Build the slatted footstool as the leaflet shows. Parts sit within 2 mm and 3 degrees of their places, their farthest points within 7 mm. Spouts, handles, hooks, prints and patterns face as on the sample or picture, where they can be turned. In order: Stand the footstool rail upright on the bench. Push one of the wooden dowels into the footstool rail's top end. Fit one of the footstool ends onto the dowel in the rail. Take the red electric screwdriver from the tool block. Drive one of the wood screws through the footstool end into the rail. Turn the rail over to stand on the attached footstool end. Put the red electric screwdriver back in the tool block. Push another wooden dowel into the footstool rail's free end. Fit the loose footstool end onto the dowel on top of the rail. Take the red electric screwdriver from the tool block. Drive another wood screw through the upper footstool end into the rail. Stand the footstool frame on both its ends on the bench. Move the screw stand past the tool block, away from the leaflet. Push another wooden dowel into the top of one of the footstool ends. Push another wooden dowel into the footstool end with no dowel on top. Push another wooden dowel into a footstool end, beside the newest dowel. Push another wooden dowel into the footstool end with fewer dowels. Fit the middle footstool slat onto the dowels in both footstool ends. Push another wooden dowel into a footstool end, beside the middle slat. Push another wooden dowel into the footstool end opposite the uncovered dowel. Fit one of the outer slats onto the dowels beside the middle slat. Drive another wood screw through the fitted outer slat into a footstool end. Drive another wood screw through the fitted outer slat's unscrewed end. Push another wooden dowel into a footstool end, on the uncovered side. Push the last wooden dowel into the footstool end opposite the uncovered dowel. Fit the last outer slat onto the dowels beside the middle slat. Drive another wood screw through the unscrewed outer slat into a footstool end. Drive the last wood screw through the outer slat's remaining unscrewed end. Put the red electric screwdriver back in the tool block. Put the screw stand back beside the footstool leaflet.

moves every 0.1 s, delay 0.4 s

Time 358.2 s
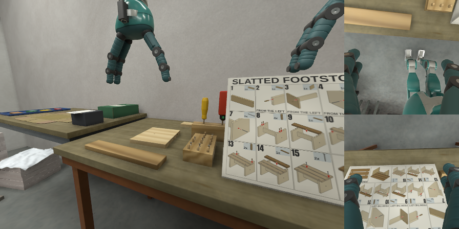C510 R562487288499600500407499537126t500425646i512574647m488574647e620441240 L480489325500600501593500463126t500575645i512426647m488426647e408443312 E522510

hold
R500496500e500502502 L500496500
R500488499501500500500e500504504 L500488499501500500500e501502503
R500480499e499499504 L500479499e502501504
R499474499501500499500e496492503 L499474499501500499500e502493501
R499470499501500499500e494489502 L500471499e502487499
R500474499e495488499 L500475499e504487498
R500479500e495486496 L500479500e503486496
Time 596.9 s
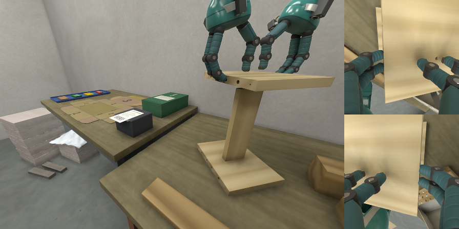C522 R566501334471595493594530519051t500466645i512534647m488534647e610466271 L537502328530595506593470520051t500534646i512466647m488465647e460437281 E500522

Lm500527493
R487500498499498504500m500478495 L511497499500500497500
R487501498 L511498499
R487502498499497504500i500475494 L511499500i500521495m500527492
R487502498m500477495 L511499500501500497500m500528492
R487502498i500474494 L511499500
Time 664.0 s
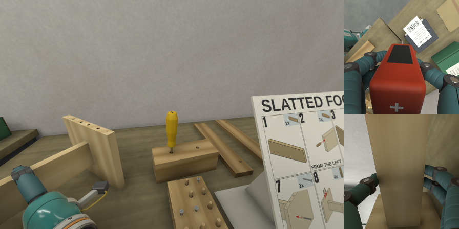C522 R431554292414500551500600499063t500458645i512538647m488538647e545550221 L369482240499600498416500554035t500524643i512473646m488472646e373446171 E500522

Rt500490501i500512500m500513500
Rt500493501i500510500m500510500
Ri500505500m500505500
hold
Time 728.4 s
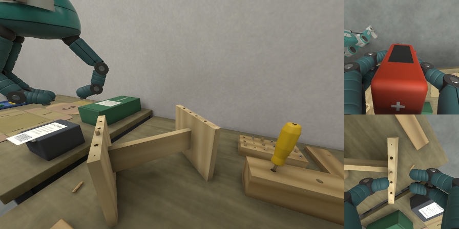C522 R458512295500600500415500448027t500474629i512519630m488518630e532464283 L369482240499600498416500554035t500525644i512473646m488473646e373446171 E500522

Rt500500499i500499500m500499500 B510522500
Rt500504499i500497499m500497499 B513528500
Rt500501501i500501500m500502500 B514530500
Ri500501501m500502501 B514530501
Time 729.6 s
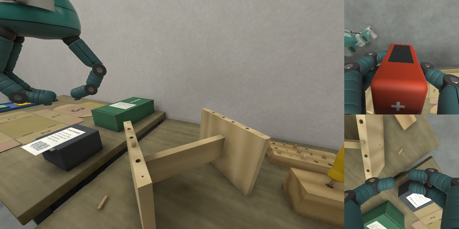C522 R458512295500600500415500448019t500481629i512518631m488518631e532464283 L369483240499600497416501554035t500525644i512473646m488473646e374446171 E500522

hold
hold
hold
R492503505
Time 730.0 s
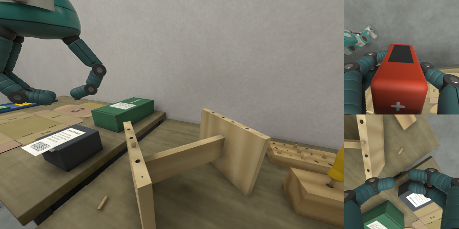C522 R458512295500600500415500448019t500481629i512518631m488518631e531464283 L369482240499600498416500554035t500525644i512473646m488473646e373446171 E500522

R484511509
R486529507
R493545503
R499553501
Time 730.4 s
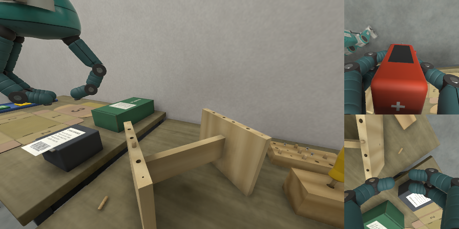C522 R458512295500600500415500448019t500481629i512518631m488518631e532464283 L369482240499600498416500554035t500525644i512473646m488473646e373446171 E500522

R501555501
R500554500
R500554499e498526495
R501554499
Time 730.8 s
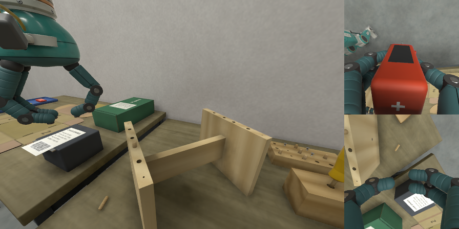C522 R453524297500600499415500448019t500481629i512518631m488518631e526470281 L369482240499600497416500554035t500525644i512473646m488473646e373446171 E500522

R504551499
R510538495
R514521493
R511508496
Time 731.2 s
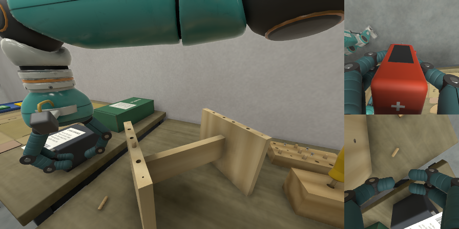C522 R453547297500600499415500448019t500481629i512518631m488518631e526483279 L369482240499600498416500554035t500525644i512473646m488473646e373446171 E500522

R505503498
hold
hold
hold
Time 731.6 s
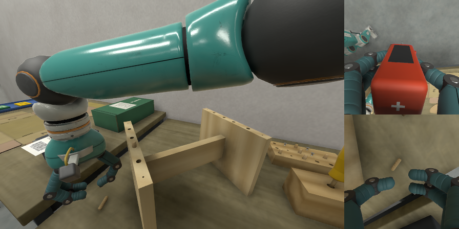C522 R456564296500600500415500448019t500481629i512518631m488518631e529492278 L369482240499600498416500554035t500525644i512473646m488473646e373446171 E500522

hold
R501502499
R502506497
R503509495500500499500
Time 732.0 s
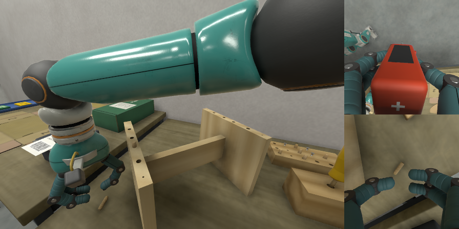C522 R458565295500600500415499448019t500481629i512518631m488518631e530493278 L369482240499600498416500554035t500525644i512473646m488473646e373446171 E500522

R504511495 Li500539482m500539482
R503513495
R503514497
R501512498
R501509499
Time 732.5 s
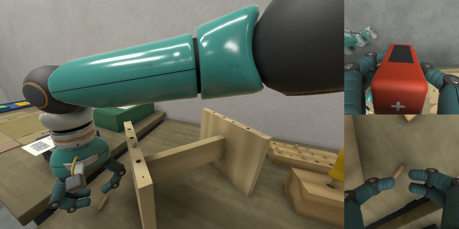C522 R458567294500600500415500448019t500481629i512518631m488518631e530494278 L369482240499600497416500554035t500525644i512473646m488473646e373446171 E500522

R500504500501500500500
hold
hold
hold
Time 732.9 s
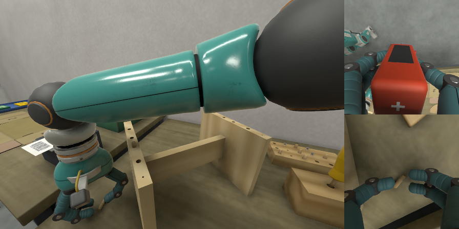C522 R459572293500600500415500448019t500481629i512518631m488518631e531497277 L369482240499600498416500554035t500525644i512473646m488473646e373446171 E500522

R500501500
R500502499
R501503499499500500500
hold
R500502500
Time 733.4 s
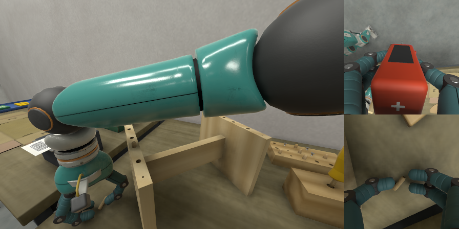C522 R459573293500600501415501448019t500481629i512518631m488518631e531498277 L369482240499600498416500554035t500525644i512473646m488473646e373446171 E500522

hold
R500502500
hold
hold
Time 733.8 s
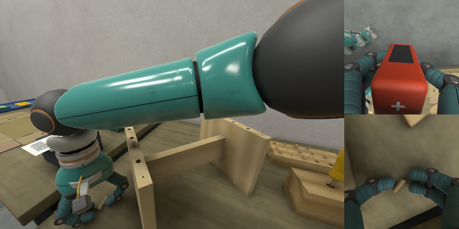C522 R459574293500600500415500448019t500481629i512518631m488518631e531498277 L369482240499600498416500554035t500525644i512473646m488473646e373446171 E500522

hold
R500501500
hold
R501501500
R501501500
R500502500
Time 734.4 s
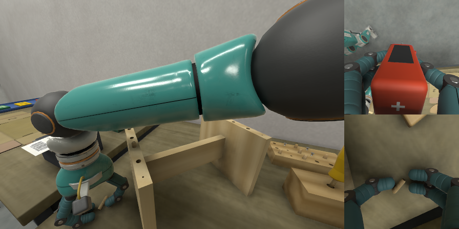C522 R459575293500600500415500448019t500481629i512518631m488518631e530499276 L369482240499600498416500554035t500525644i512473646m488473646e373446171 E500522

hold
R500501500
R500502500
hold
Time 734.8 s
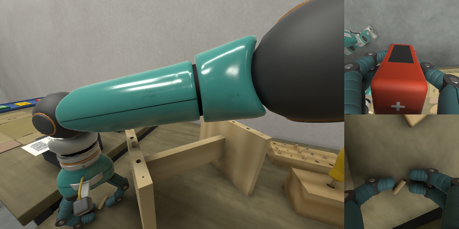C522 R460575293500600500415500448019t500481629i512518631m488518631e531499276 L369482240499600498416500554035t500525644i512473646m488473646e373446171 E500522

hold
Rt500505500i500496500m500497500
Rm500496500
Rt500505500i500495500
R501501500t500503501i500496501m500496501
Rt500503501i500496501m500496501
Ri500496501m500496501
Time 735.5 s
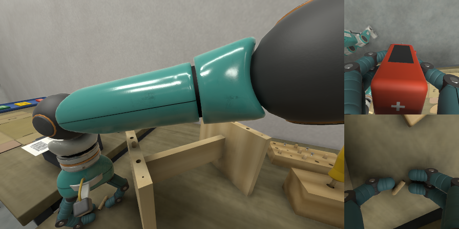C522 R459576293500600500415500448019t500481629i512517630m488517630e530499276 L369482240499600498416500554035t500525644i512473646m488473646e373446171 E500522

Rt500503500i500495500m500495500
Rt500504500i500495500m500495500
Rt500504500i500495500m500495500
Rt500499500i500499500m500500501
